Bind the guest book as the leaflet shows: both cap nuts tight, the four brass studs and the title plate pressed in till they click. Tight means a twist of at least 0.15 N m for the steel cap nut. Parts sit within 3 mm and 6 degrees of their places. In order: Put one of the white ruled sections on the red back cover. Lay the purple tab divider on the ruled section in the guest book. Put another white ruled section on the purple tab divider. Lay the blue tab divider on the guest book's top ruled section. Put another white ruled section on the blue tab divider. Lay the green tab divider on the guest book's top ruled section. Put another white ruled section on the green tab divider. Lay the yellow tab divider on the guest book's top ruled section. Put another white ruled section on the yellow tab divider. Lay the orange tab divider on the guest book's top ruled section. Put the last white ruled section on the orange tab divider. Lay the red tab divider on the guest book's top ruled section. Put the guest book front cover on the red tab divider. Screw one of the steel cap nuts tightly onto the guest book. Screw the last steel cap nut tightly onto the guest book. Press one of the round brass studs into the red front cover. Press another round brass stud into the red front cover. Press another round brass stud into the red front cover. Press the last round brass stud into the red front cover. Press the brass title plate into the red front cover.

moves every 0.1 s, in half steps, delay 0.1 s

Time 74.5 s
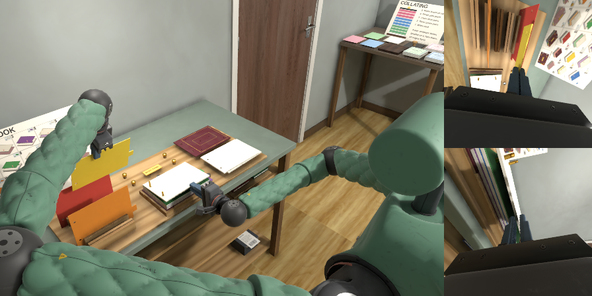C535 R473719502432508573494400505009e613714535 L403668476472592527435461566001e420618334

R577502547502500502500e591484520 L573518519530500528500
R581512569502500504500e609480519 L573516519530502528500
R586516583504500504500e621470518 L573516519530502528500
R584516583e617468512 L571514517528500528500
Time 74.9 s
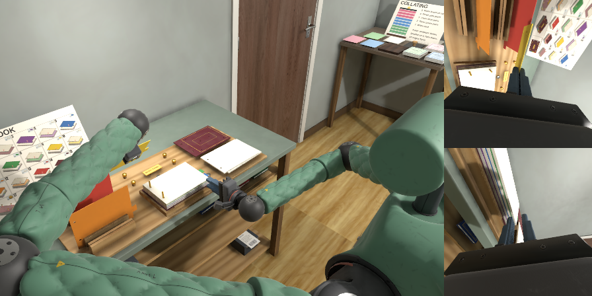C535 R488720510431506572495400505017e632711539 L418672480455577545446436555001e419620331

R586516583502498502500e617466506 L573516517528500528500
R584516583502498504500e612466501 L573514517530500528500
R584516583504498504500e608462497 L573518517530500528500
R583516581504500504500e602462493 L569524518528500528500
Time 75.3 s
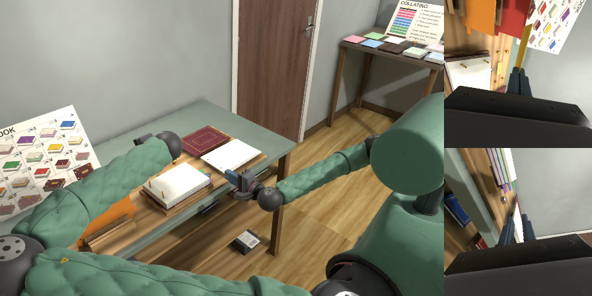C535 R505724527430504572498400503017e657704540 L432675484441555559461417539001e418624336

R577516575e590466490 L566542522528502526500
R566512564502500502500e571470489 L560560524526500524500
R541504539 L554578527524500525500
R519502519 L554590529524500525500e506580596
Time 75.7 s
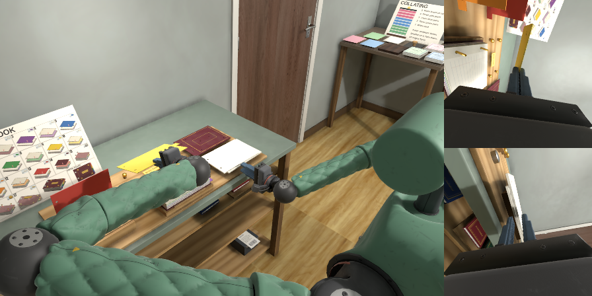C535 R521728543430501572500400501017e676696538 L446683489433531568478405522001e418633348

L550592529524500523500e512584595
L550590529521500521500e518586595
L546580523519500517500e519580583
L537566520515500513500
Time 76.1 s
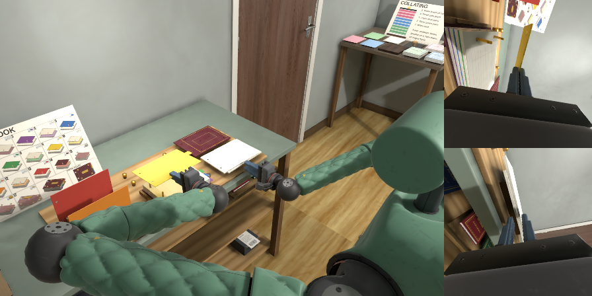C535 R523728546430500572500400500017e679695538 L456703496430509571494400507001e420650367

L525544514509500509500
L514526507
hold
L502500498
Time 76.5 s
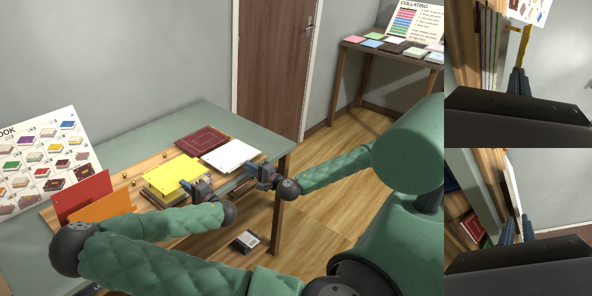C535 R523728546430500572500400500017e679695538 L462713499430499571501400500001e423660377

hold
hold
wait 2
R498496496 L498496496
hold
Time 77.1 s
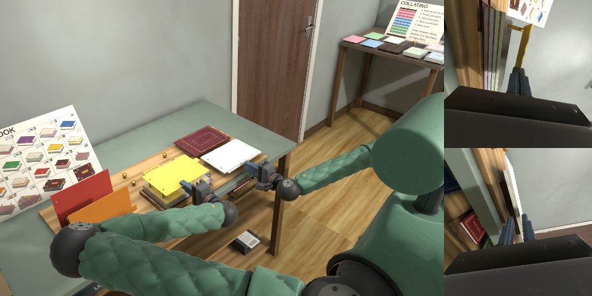C535 R523728546430500572500400500017e679695538 L462714499430500571500400500001e423660377

L498496496
hold
hold
R490496507 L500498496
R479496517 L498500496
